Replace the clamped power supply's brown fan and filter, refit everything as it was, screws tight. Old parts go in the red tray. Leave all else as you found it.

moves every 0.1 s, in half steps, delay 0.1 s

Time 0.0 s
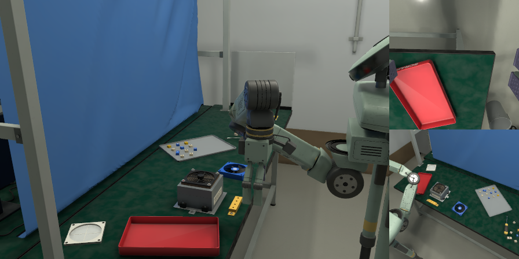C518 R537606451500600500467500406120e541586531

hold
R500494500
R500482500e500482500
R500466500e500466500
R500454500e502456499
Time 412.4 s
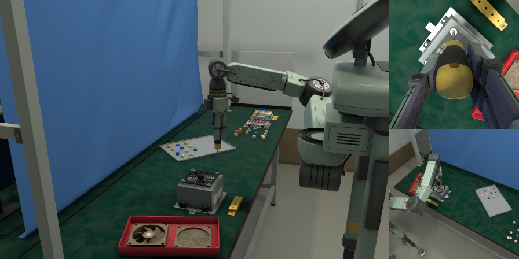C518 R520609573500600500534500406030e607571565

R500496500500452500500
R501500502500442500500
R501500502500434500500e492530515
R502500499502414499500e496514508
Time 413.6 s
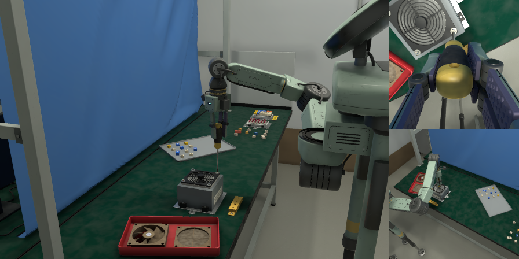C518 R520609573500600500562500578030e606576567

R500500500500380500500e501496497
R498500501500382500500e499506503
R500498500500380500500e498500501
R500498500500382500500e498500501
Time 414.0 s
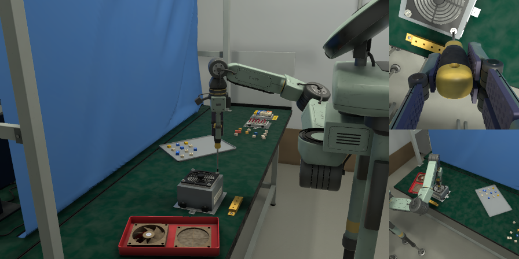C518 R520609573500600500478500598030e605576568

R500498500500380500500e499496498
R498500501500380500500e497506503
R498500501500380500500e498500501
R499500498500380500500e500498500
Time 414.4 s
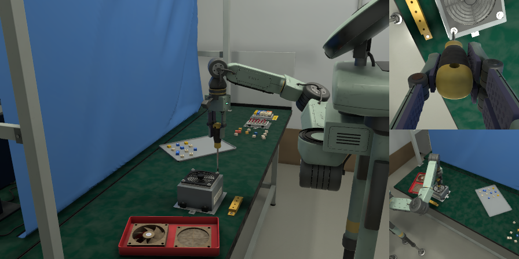C518 R520609573500600500411500545030e605576568

R499500498500380500500e500500500
R500500500500378500500e501494497
R500500500500386500500e499496498
R500504500500428500500
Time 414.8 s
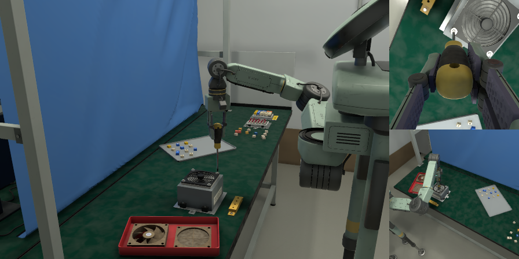C518 R520609573500600500408500460030e605576567

R500512500500484500500
R500510500500546500500
R500506500499594498500
R501506502499616498500e508472487
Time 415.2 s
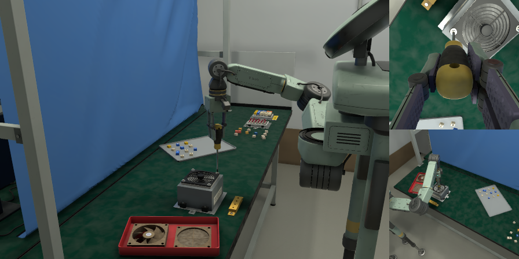C518 R519610573500600500401500484030e606574566

R503506501499618498500e504490494
R503506501499620498500e502500499
R502506499499622498500e501506502
R502506499499622498500e500502500
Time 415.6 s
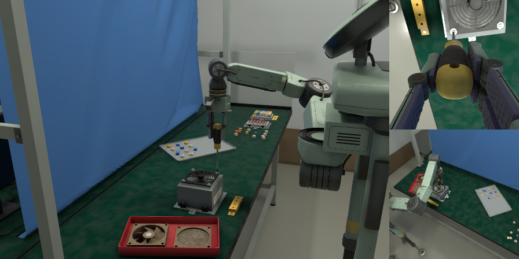C518 R520610573499600500424500565030e607572566

R502506499499622498500e502500499
R502506499499624498500e504496499
R502506499500622500500e502498499
R502506499500622500500e503504501
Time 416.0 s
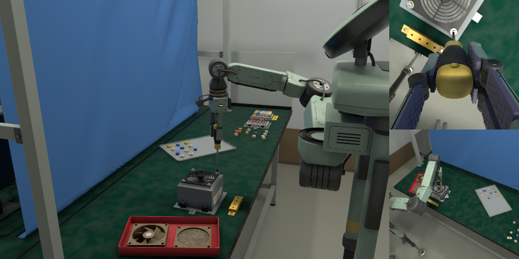C518 R520610573499600500503500600030e607572565

R500506500499622498500e500502500
R500506500499622498500e499504503
R500506500500622500500e502500499
R500506500500622500500e503504501
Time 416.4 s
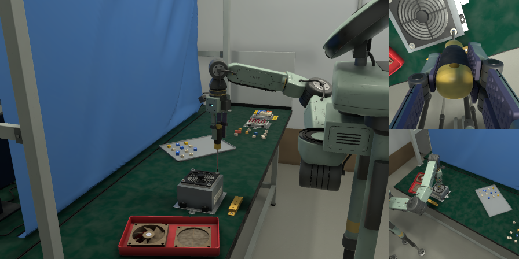C518 R520610573500600500579500561030e607572565

R500506500500624500500e500502500
R500506500500624500500e500500500
R500506500500622500500e501504502
R498506501500622500500e498500501
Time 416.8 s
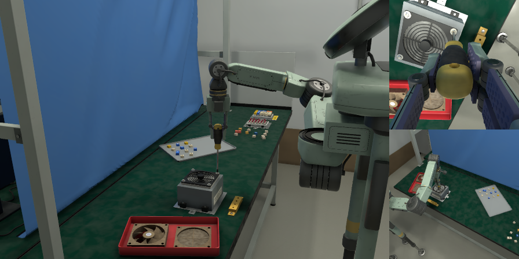C518 R520610573500600500597500477030e607572565

R498506501500622500500e499504503
R498506501500622500500e500500500
R500506500502612499500e500502500
R500506500502572499500
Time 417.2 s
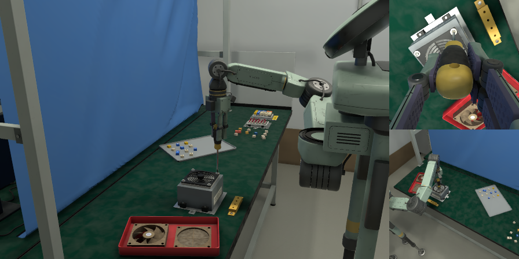C518 R520610573500600500545500411030e607572565

R501506502500528500500
R501506502
hold
hold
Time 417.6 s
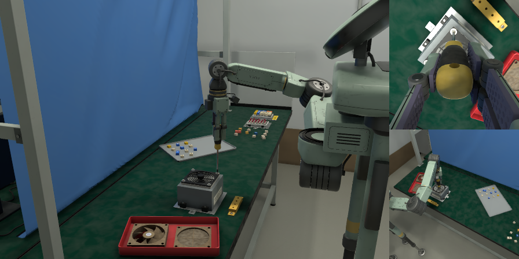C518 R520610573500600500534500406030e607572565

R500500500502502499500
R500494500502494499500
R501494502500452500500e494524513
R501496502500406500500
R500500500500386500500e496516508
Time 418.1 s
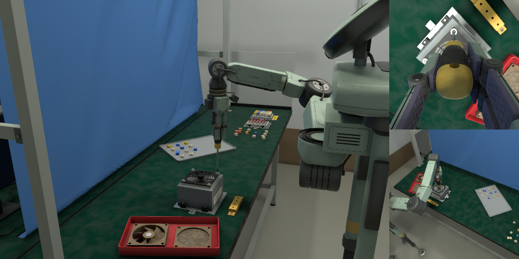C518 R520609573500600500555500417030e606576567

R500500500502380499500
R502498499502380499500e500500500
R500500500500380500500e502498499
R500500500500382500500e499494498
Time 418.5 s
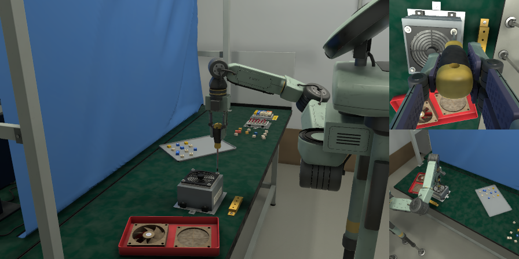C518 R520609573500600501600500490030e606576568

R500498500500380500500e501496497
R501500502500382500500e500500500
R501500502500378500500e501494497
R500500500500380500500
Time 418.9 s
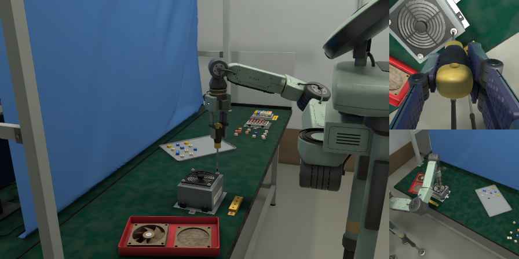C518 R520609573500600500571500571030e606576567

R500498500500380500500e498500501
R498500501500382500500e498500501
R500500500500382500500e499494498
R500500500500380500500e499494498
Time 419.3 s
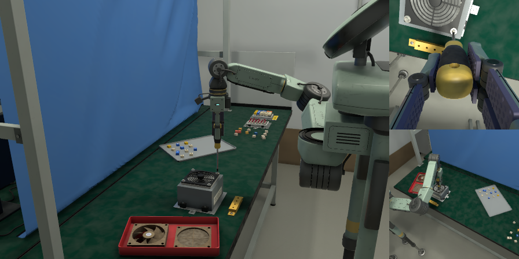C518 R520609573500600500489500599030e605576568

R500498500500380500500e497496499
R498498501500380500500e496502501
R498500501500382500500e496502501
R500500500500382500500e499496498
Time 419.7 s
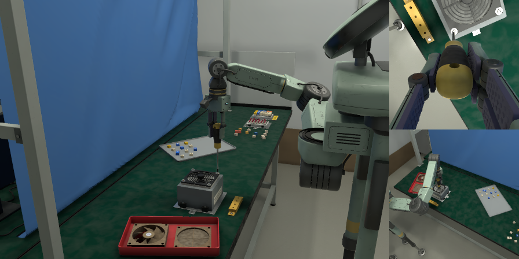C518 R520609573500600500416500554030e605576568

R500500500500380500500e499506503
R500498500500378500500e500500500
R499500498500388500500e498500501
R499506498500430500500
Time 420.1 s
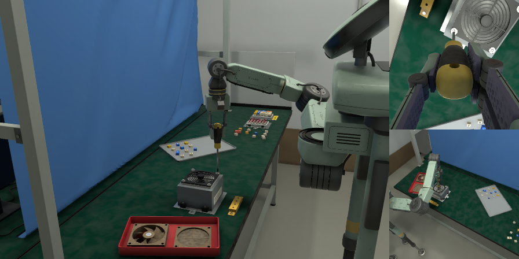C518 R519609573500600500405500469030e605576568

R500512500500484500500
R501510502500544500500
R501508502499592498500
R501506502499614498500
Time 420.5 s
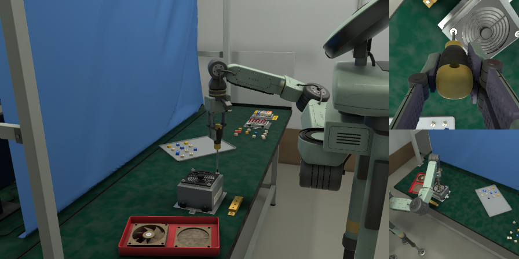C518 R519610573500600500404499472030e606575567

R502506499499618498500e506484492
R502506499499618498500e502500499
R502506499499620498500e502500499
R502506499499618498500e502498499
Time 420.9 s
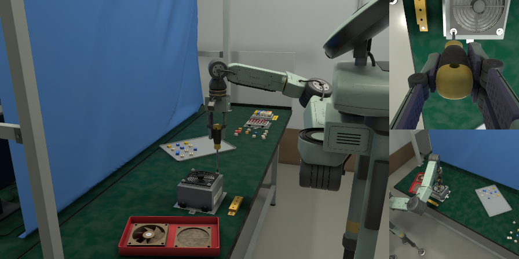C518 R520610573500600500416500555030e607572565

R502506499499620498500e501504502
R502506499499622498500e504504501
R502506499499622498500e501506502
R502506499498618501500e503504501
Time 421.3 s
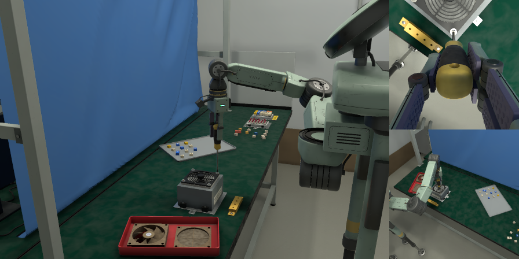C518 R520610573500600500489500599030e607572565

R500506500498618501500e503502501
R500506500499620498500e501504502
R499506498499620498500e498502501
R500506500500620500500e502502499
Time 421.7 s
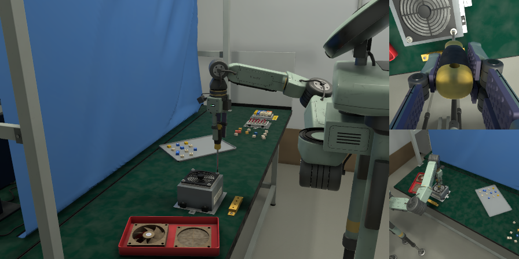C518 R520610573500600500569500573030e607572565

R500506500500618500500e504498499
R500506500500618500500e501502502
R500506500500614500500e502500499
R500506500500596500500e501506502
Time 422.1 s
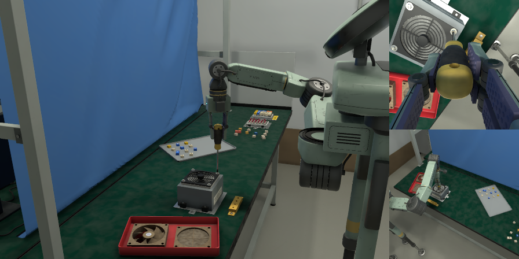C518 R520610573500600500600500494030e607572565

R498506501500578500500e499506503
R498506501500568500500e500500500
R498506501500568500500e502498499
R500506500500566500500e501504502
